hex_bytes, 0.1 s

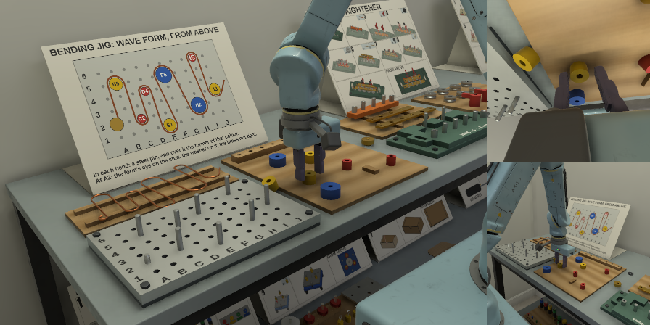R 84 336 786, 1 100 0, 80 0 60, 36. Camera 368, -2 37 93, 100 6 0

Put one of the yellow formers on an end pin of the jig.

7FF80C82580080080080F
